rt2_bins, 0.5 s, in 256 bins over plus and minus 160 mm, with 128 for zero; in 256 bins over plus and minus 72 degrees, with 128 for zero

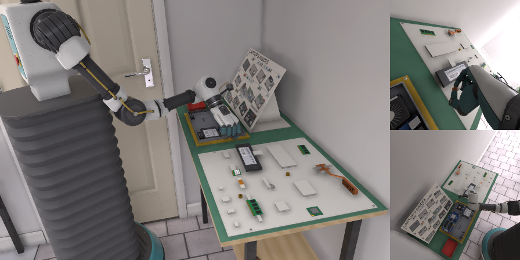R 489 -391 49, 0 -2 -100, 3 -100 2, 1, tips 17 34 106, 19 57 108, 6 43 68, -10 41 61, -21 40 55. Base. Camera -204 -1194 642, 49 74 -46, 81 -58 -7

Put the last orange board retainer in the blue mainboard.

0 158 194 129 129 128 126 254 128 128 128 128 128 128 128 128 128 128 128 128 128 128 128 128 128 128
